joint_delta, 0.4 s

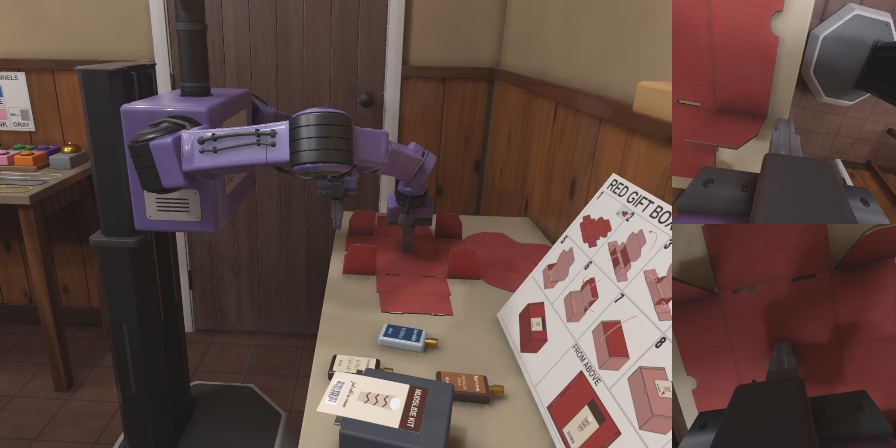R joints 103 22 67 92 -51 -66 -11, 503 12 798, 0 30 -95, 100 1 1, 0. L joints 70 44 104 132 -57 -124 39, 340 100 813, 0 0 -100, -100 -1 0, 0. Torso joints 626. Base. Camera 416 -1096 1245, -6 94 -34, 100 7 2

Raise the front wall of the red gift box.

R491495499494496507496500 L545490509451551488475500
